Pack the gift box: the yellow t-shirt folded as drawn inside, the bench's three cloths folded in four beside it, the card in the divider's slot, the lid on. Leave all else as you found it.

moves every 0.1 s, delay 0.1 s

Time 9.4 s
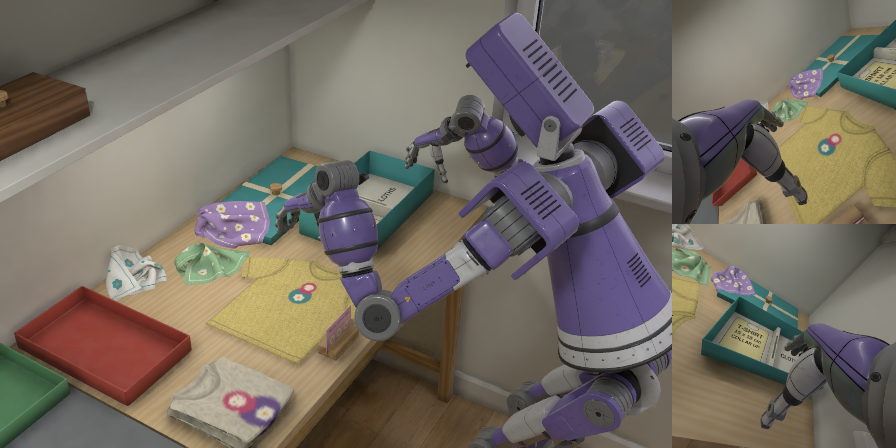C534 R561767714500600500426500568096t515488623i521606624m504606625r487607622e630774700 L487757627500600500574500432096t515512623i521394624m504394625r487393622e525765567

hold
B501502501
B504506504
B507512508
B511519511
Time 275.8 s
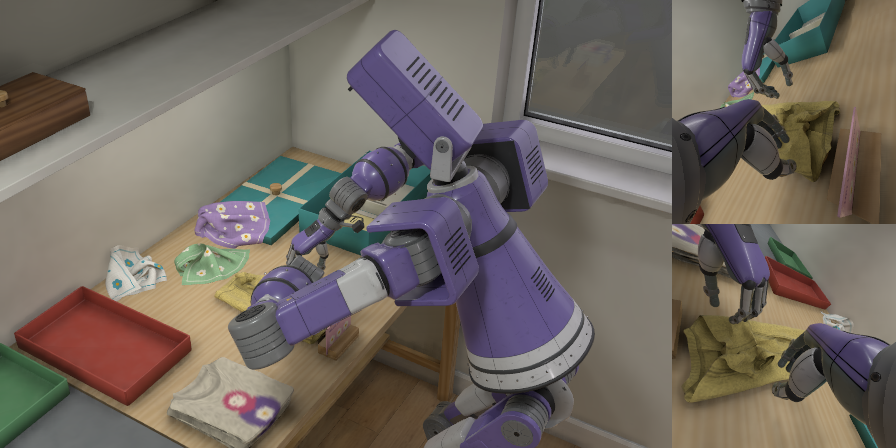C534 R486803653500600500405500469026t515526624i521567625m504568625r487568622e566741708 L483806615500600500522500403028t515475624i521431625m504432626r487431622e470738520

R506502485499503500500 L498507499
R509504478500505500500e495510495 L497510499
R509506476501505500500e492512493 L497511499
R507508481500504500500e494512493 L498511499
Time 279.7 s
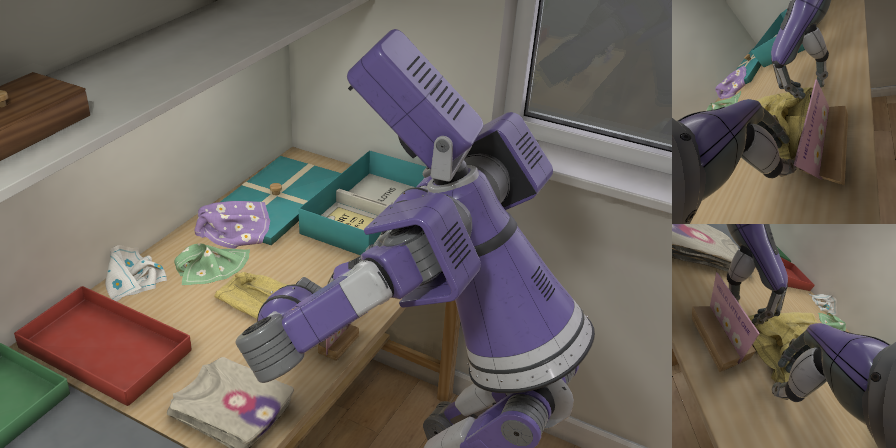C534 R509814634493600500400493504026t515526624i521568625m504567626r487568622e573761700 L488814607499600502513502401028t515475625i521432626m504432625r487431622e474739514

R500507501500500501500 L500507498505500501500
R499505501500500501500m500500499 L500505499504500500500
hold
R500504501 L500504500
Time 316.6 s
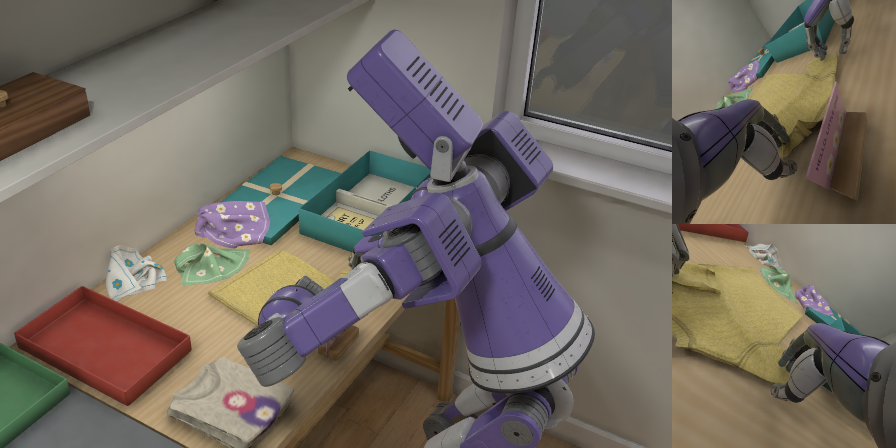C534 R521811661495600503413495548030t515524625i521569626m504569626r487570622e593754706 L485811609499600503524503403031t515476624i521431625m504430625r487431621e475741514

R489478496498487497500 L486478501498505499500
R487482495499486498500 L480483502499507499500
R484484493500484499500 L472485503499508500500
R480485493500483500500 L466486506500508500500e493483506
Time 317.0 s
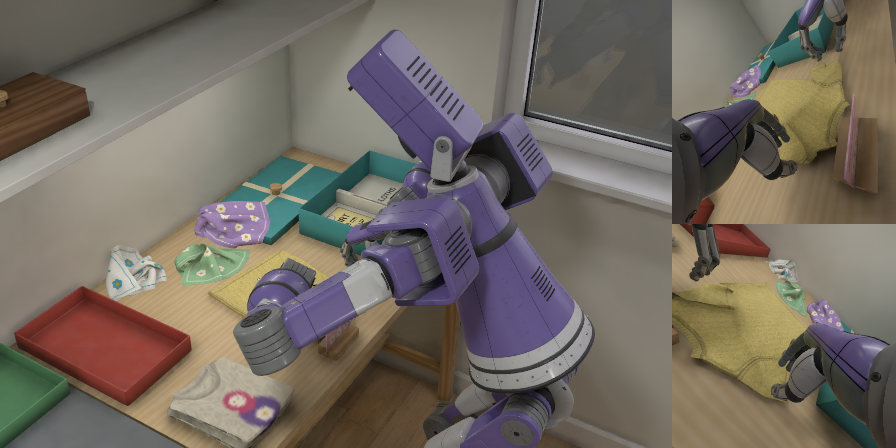C534 R517802659500600500405500532030t515524625i521569626m504569626r487570622e590748709 L479802609500600500517500402031t515476624i521430625m504430625r487431621e473734514

R479487492500483500500 L463488508500508500500
R479490490500483500500 L461490509500508500500
R479493489500483500500e483492502 L463492511500508500500
R480496488499483501500e483492501 L467495514500508500500
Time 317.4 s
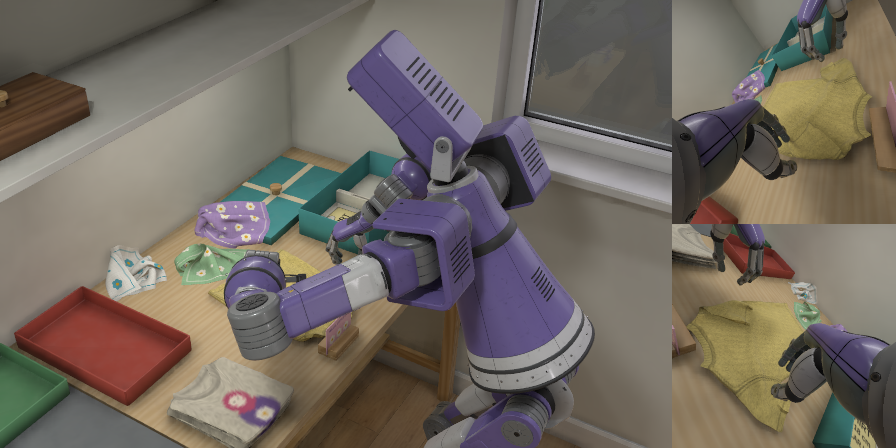C534 R509797655501600500400501508030t515524625i521569626m504569626r487570622e584744710 L464797612500600500506500400031t515476624i521430625m504430625r487431621e470728517

R482498488499483501500 L471498516500507500500
R483500488500483500500 L474500517500507500500
R482499486500483500500 L474500518500506500500
R482500485500483500500 L474501519500506500500
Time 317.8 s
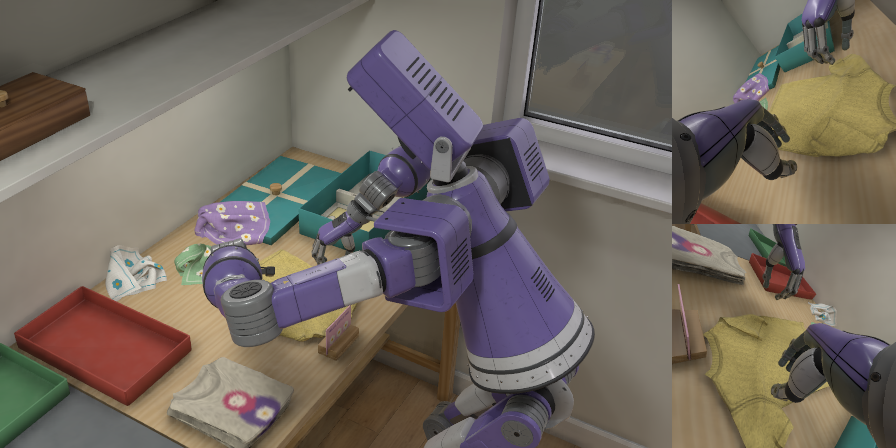C534 R501796650500600500401500483030t515524625i521569626m504569626r487570622e577742710 L452796619500600500495500400031t515476624i521430625m504430625r487431621e466728526

R484500485500483500500 L475502519500506501500
R485500486499485500500 L478502518500506501500
R487500486499487500500 L481502517500505501500e495504526
R490500489500490500500 L485502514500504500500e497502521
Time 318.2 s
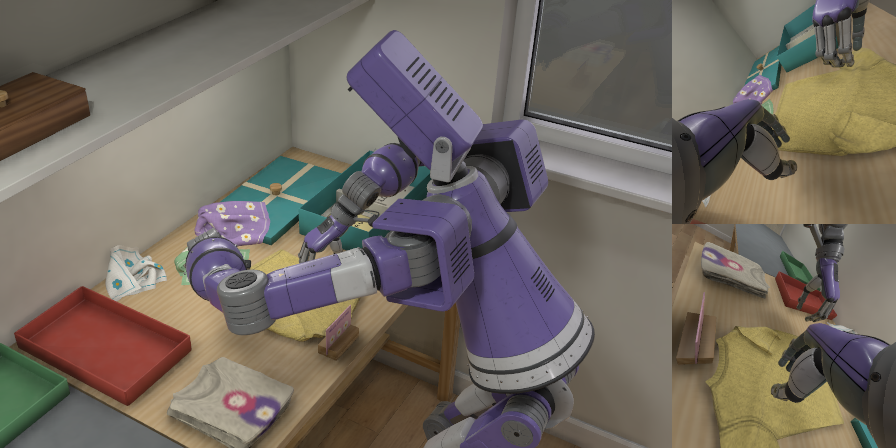C534 R495796645500600500407501463030t515524625i521569626m504569626r487570622e568741708 L443796625500600500487500401031t515476624i521430625m504430625r487431621e463731537

R493500493500493500500 L490502510
R496500496500496500500
L499500501501500501500
hold
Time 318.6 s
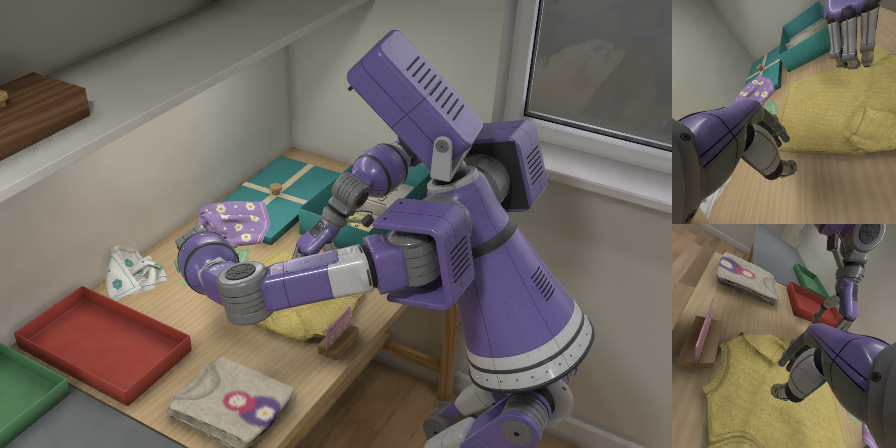C534 R491796641501600500413501450030t515524625i521569626m504569626r487570622e563740707 L437797631501600500483500402031t515476624i521430625m504430625r487431621e462732544

hold
R495504494499501501500t500504500i500496500m500496500r500496500 L498504507500501500500t500496500i500504500m500503500r500504500
R488509487499503501500t500506498i500497499m500498499 L495509514501503500500i500502500m500501500
R481515480500504501500t500503500i500498500m500497500r500498500 L492515522502504499500t501486497i499507498m500503499r500503500
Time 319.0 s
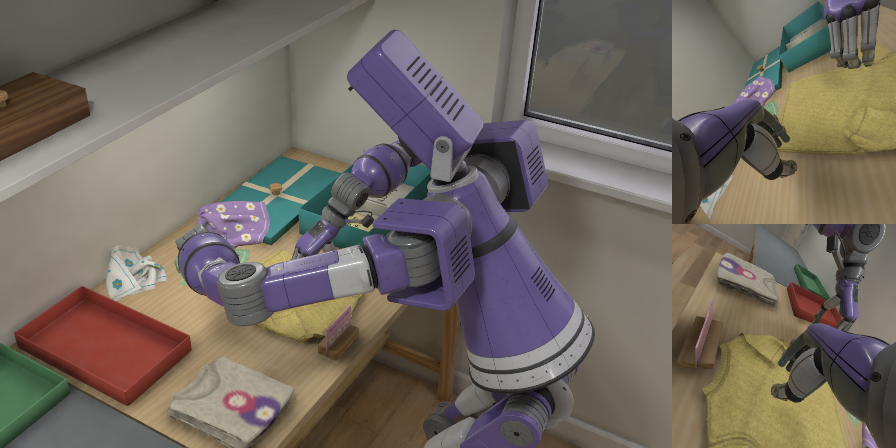C534 R490796640500600500413500451028t515525625i521569626m504568626r487569622e563741706 L437798631500600501482500402030t515476624i521431625m504431625r487431621e462733544

R478518476500505501500t500504499i500497499m500498499r500499500e474517481 L490518525502505499500t499500500i499500500m501500500
R479519476499506502500t500509498i500494499m500497499e477518480 L491520524502506500500t500493498i500505499m500503499
R484518481499506502500t500501500i500499500m500499500 L493518519502506500500t499505502i500498501m500501501
R490517487500504502500t500496501 L497517513502504500500t500498500i500501500
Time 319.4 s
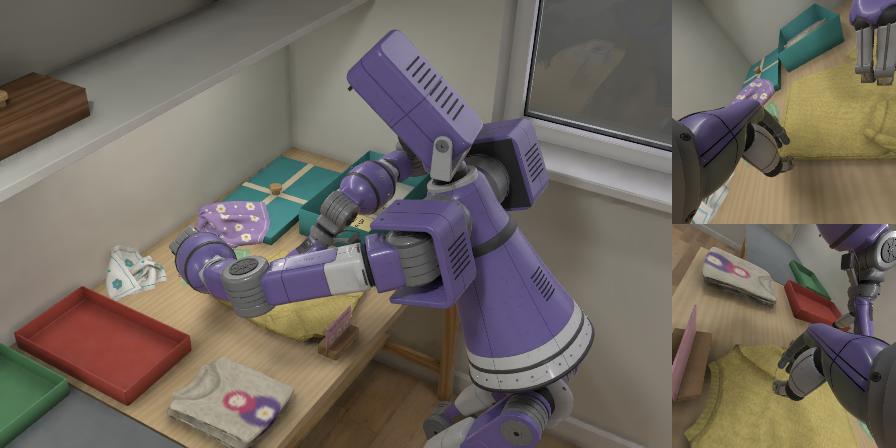C534 R482803631499600499410499457017t515532623i521564625m504565625r487566622e553747699 L433804641501600503475503403020t515469623i521435625m504433625r487434621e463739558

R494515494500503501500i500503501m500501501 L498515507502502500500t501492498i500504499m500502500
R496515496 L499515504t500502500i500499500m500501500
R497515497 L500515503501501500500i500498501
R498514498 L500513503
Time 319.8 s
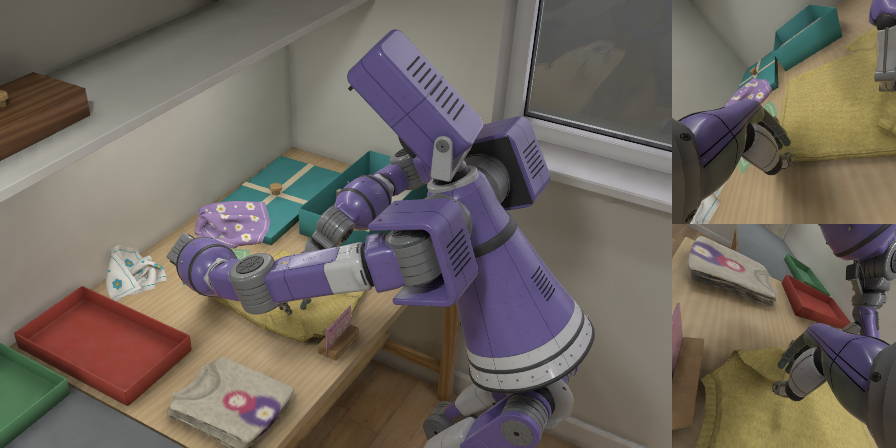C534 R478810627498600498408497461022t515528624i521565625m504565625r487566621e550753695 L432811645502600506471506405013t516464623i521438624m504435625r487434621e465744566

R499513499 L500512502501500500500t500503501
R500510500 L500510501
R500506500 L500506500
R500503500 L500503500
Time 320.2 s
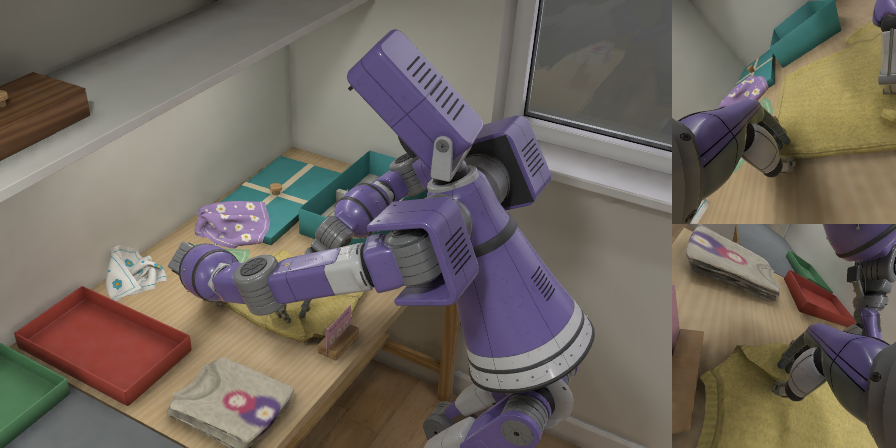C534 R478815626498600498408497461022t515528624i521565625m504565626r487566621e551756693 L432816646502600507470507405022t515472624i521435626m504435625r487434621e467747568

hold
hold
hold
R499500500t500505500i500495500m500495500r500495500 L500503501t500495500i500506500m500505500r500505500
R498500499 L501503502
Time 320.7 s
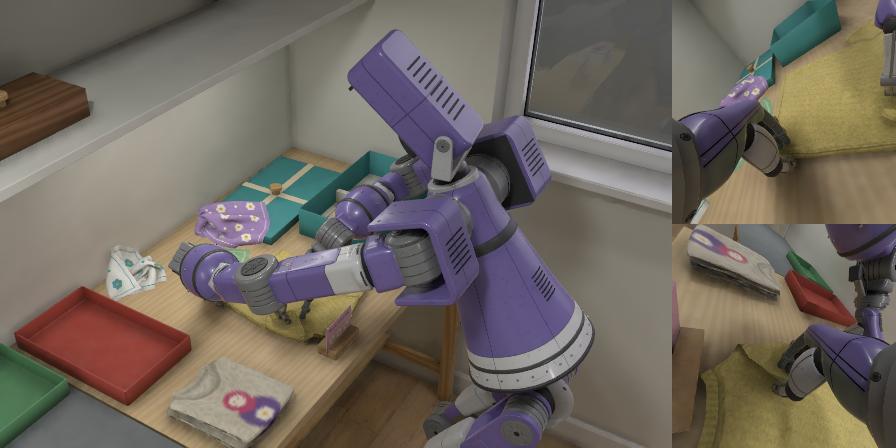C534 R478816626497600499408497461022t515528624i521565625m504565625r487566622e551756693 L432816646502600507470507405022t515472624i521435626m504435625r487434621e467747569

R497500499t500505500i500495500m500494500r500495500 L501503503499500500500i500506500m500505500r500505500
R497501499t500505500i500494500m500494500r500495500 L502503504t499494500i500506500m500505500r500505500
R497501499i500495500m500494500r500495500 Lt500494500i500506500m500505500r500505500
R497500499500500499500t500504500i500494500m500494500r500495500 L502503503499500501500t500494500i500506500m500505500r500505500
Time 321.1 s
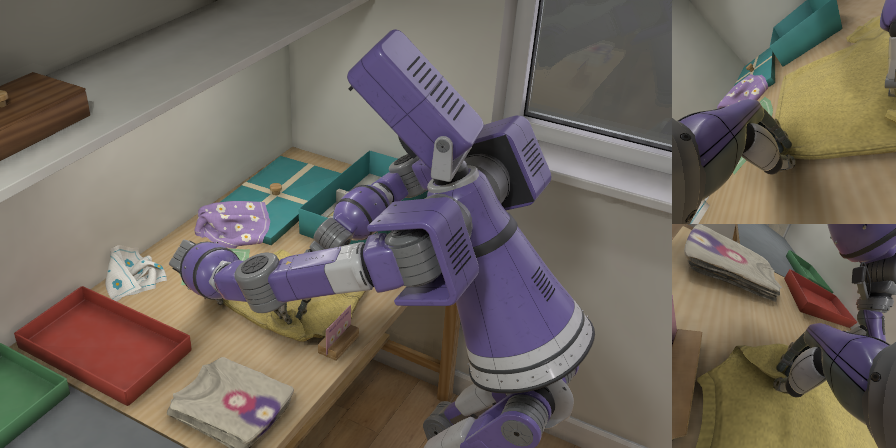C534 R477816626497600499408497461009t515534624i521558626m504558626r487559622e550756692 L432816647502600505471506405011t515468625i521443626m504442625r487441622e467747570

R497500499t500505500i500494500m500494500r500495500 L501503503t500492499i500507499m500505500r500505500
R497501500t499505500i500494500m500494500r500495500 L502503504t500492499i500507499m500505500r500505500
R497501500t499505500i500493499m500494500r500495500 L501503503499500500500t500492499i500506499m500505500r500505500
R498501500501500499500t500507499i500493498m500494499r500495500 L501503503m500505500r500505500
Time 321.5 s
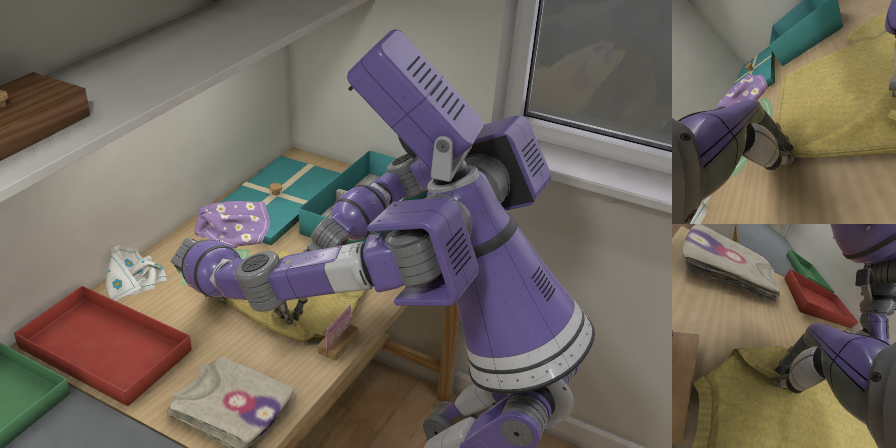C534 R476816625498600499408498461000t515537625i521553626m504551626r487552622e549756692 L433816648501600504471504405000t515464625i521449626m504448625r487448622e467747571

R498501500i500496499m500498499r500495500 Li500502499m500501499r500505500
R499501500500500500500t501518494i499490496m501495497 Lt501482494i499508497m500504498
Rt503530488i498483493m501492495 Lt503469487i498515493m501507496
Rt504538481i497479490m501489494 Lt504462481i497520490m501510495
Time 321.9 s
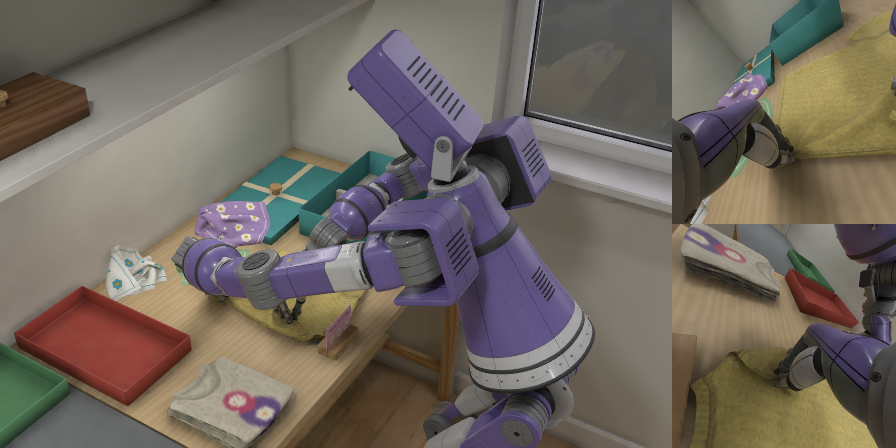C534 R475816625498600499408498461000t515537626i521550626m504549626r487547622e548756691 L433816649501600504471504404000t515464626i521451625m504451625r487453622e467746572

Lt504463482i497520490
hold
Ri497479490 Lt505475487
Rm502489494
R500500501 L500501500
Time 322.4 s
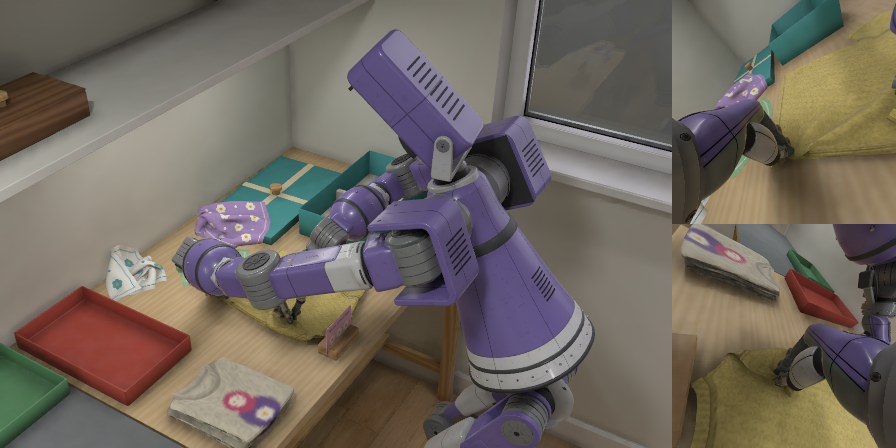C534 R475816625498600499408498461000t514539625i522550626m503548625r487547622e548756691 L433817649501600504471504405000t513451622i521455624m504452624r487453622e467747572

R501497501t505536482 L501497500499500500500
R502493502500500499500 L502493501
R504489503 L503488504498500501500
R506487504501500499500 L504485506498500501500e495487500
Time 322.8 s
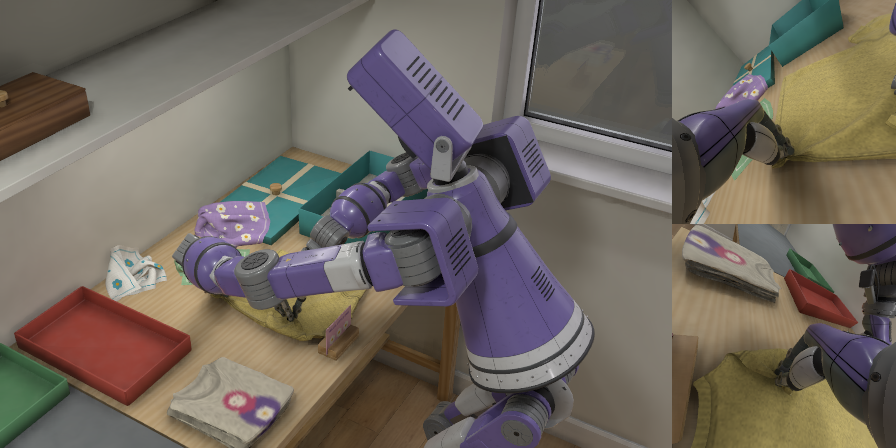C534 R476814626499600499408499461000t514539625i521550625m504549626r487547622e548755692 L433815649501600503471503404000t513451622i521455624m504451625r487453622e467746571

R509487506501502499500 L507484509498500500500
R510489507500504499500e506493509 L509487510499500500500
R513493508500505500500 L512490512
R515494509500506500500 L512492513t503500500i499499500m500500499r500496500
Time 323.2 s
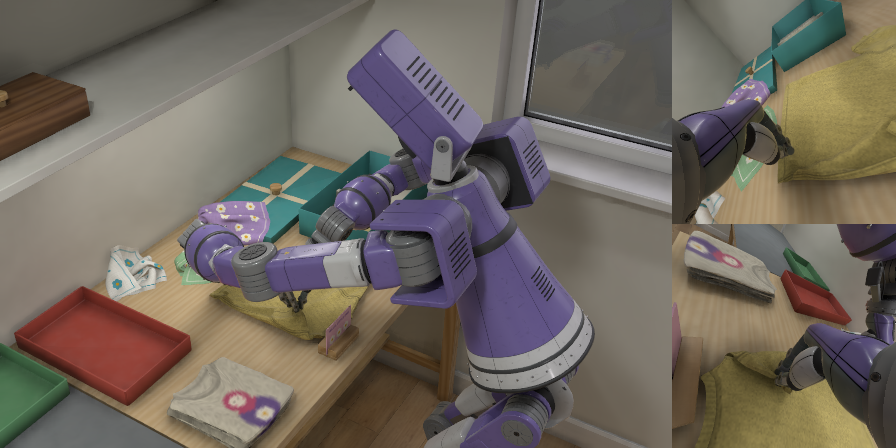C534 R480809628500600500406500465000t514539625i521550625m504549626r487547622e550753695 L436809653500600500470500404000t513451622i521455624m504451625r487453622e465741572

R515497509500507500500 L513496515500499500500
R516501509500508500500 L514501515500498500500t504487494i498507496m500505497
R516505509500508499500 L513505513500498500500t505479489i498513493m501508496
R515506509500508499500 L513508513500498500500t504487494i500508497m500505498
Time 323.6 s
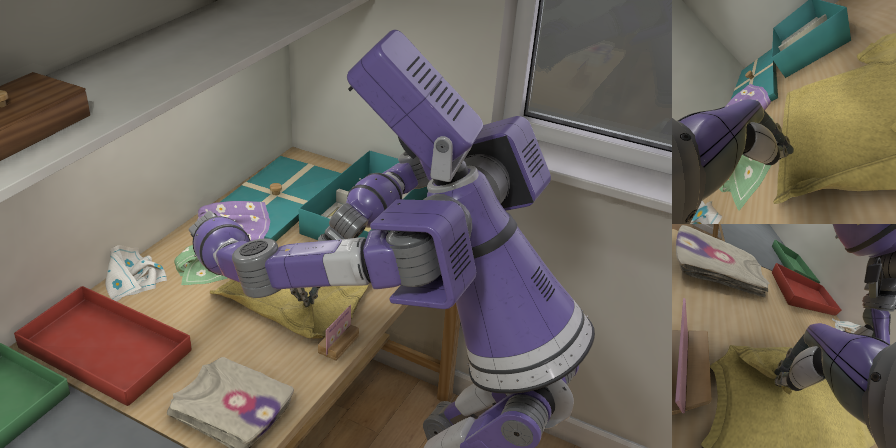C534 R486808632500600500403500474000t515539625i521550625m504549626r487547622e556753698 L442808659500600500472500404000t512451622i521453624m503450625r487450622e465740573

R513508508500507500500 L511510511500498500500t502496498i501502500m500502500
R511509508500506500500 L509511509500498500500t501505501i501497502m500500501
R508509505500505500500 L505510506t500508501i500496501m500499501
R505507503 L503508504t500506501
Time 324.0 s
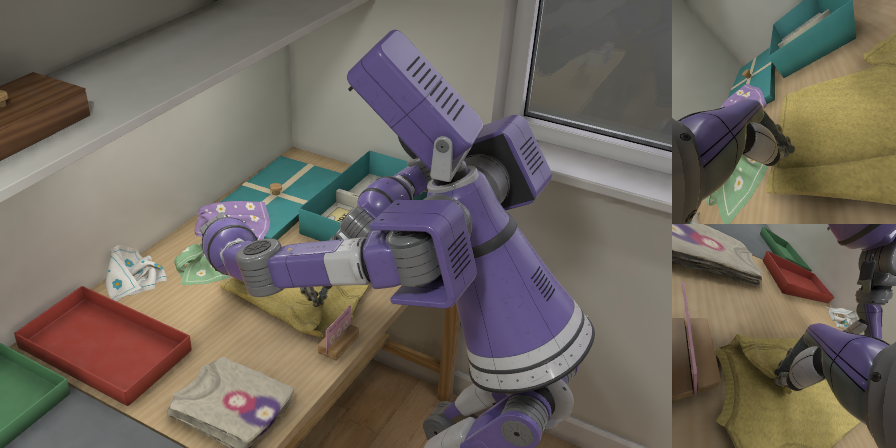C534 R492811636500600499401500484000t514539625i521550625m504549626r487547622e562756699 L446812663500600500475500403000t513452622i523452625m503450625r487449622e467742576

R503504501500502500500 Lt500504500i501497501
Lt500502500
L501500500t500503500i502496501
hold
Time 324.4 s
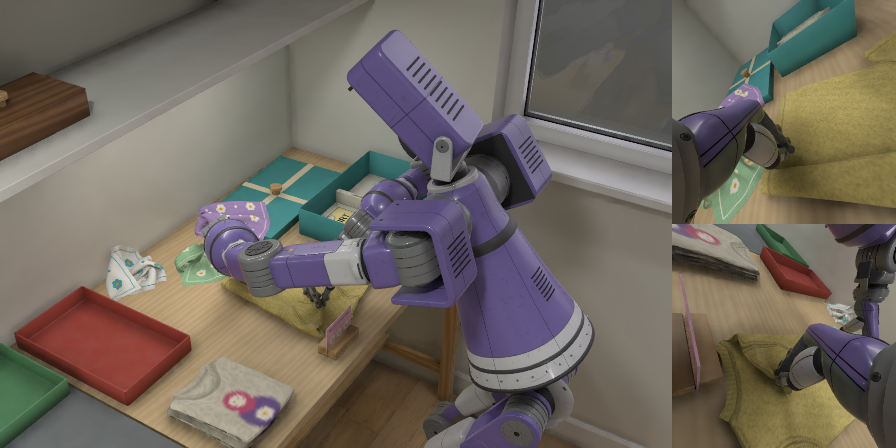C534 R493813636500600499401500487000t514539625i521550625m504549626r487547622e564758699 L447813664500600500475500403000t512453621i523453625m503450625r487449622e468743577

Rm501489494r500501500 Lt499503501i502495502m499499501
Rt503524489i499489495m500497497r500506501 Lt499508501i503491502m499494501r500495500
Rt502502497i500506500m500511500r499515501 Lt499517502i503482504m498486502r500487501
Rt501485499i500518500m500521501r499522500 Lt499522501i503477503m500485501r500482501
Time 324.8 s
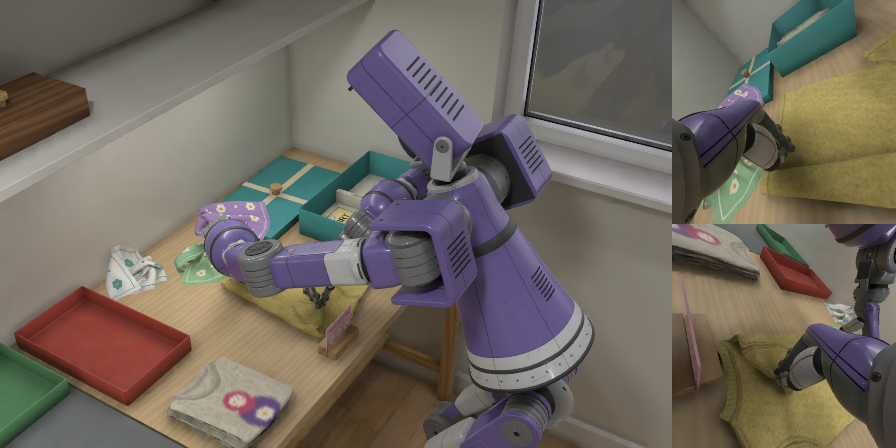C534 R493813636500600499401500486000t514540625i521550626m502549626r487548622e564758699 L447813664500600500475500403000t512456621i524451625m502448626r487448622e468743577

Rt501482500i499519500m501516500r500517499 Lt501517501i500481502m501487500r501488500
Rt500482501i499516499m501512499r501510499 Lt501509501i499492499m501492499r500493500
Rt500493500i500506499 Lt502502501i498492499m501496499r500497499
Rt500499500i500501500 Li499493498
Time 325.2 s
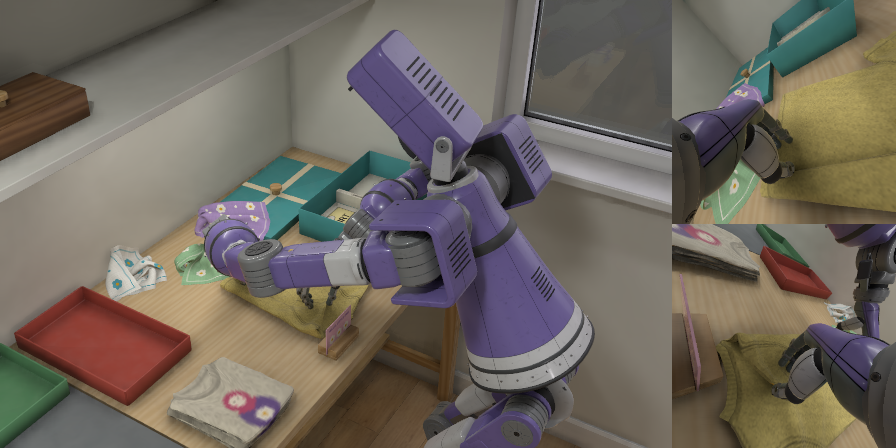C534 R493813636500600500401500486029t515524624i521569625m504568625r487569622e564758699 L447813664500600500475500403030t512477623i525433629m502431627r488432622e468743577

Li498497498
Lt501499500
Lt501499501
Lm501501500
R500501500
L500499500t501499500i499501499m501501499
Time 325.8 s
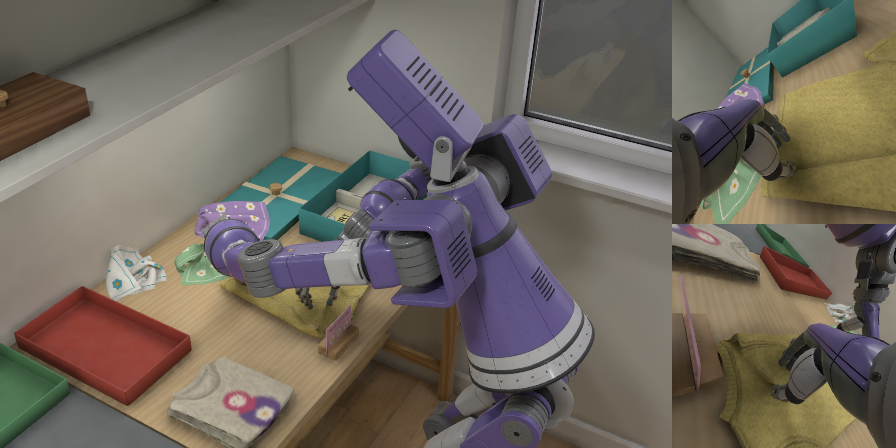C534 R493813636500600499401500486032t515523624i521570625m504571625r488571622e564758699 L447813664500600500475500403032t514476624i522430626m503430626r487430621e468743577

R501502500 L500498500e499495500
R502502500 L500496500500499500500
R503502501 L500494501
R503502502 L500492501
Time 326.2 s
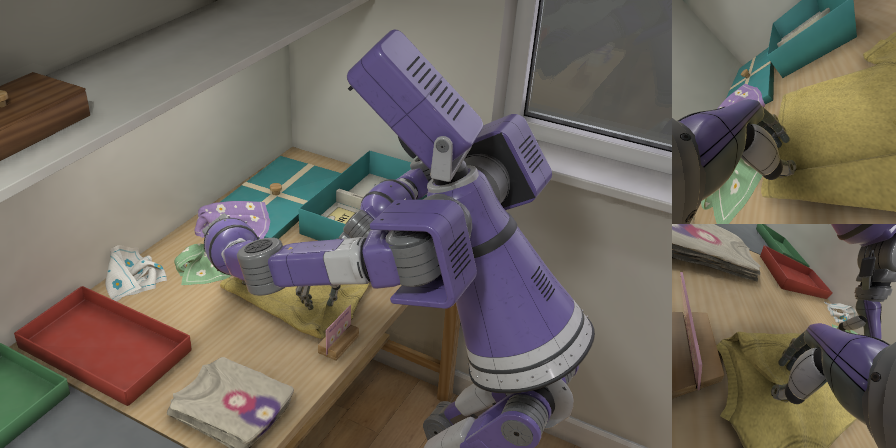C534 R493813636500600500401500486032t515523624i521570625m504571625r488571622e564758699 L447813664500600500475500403030t514476624i521431625m504431625r487430621e467742577

R503501503 L500490500
R503500504 L500489499
R503498505500499500500 L500488498
R503492506500497500500e502489507 L504485494
